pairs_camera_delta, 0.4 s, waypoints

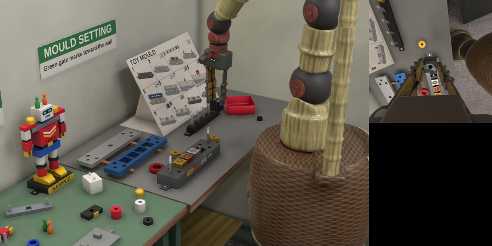R 115 -88 2156, 0 91 42, 77 28 -58, 35. Base. Camera 1017, 0 -91 -42

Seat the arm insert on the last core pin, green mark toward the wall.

position x=-53 y=+71 z=-51 rotation rx=-0.5 ry=-7.6 rz=-3.4 grip=-9 | base forward=+0 left=+0 turn_left=+0.0
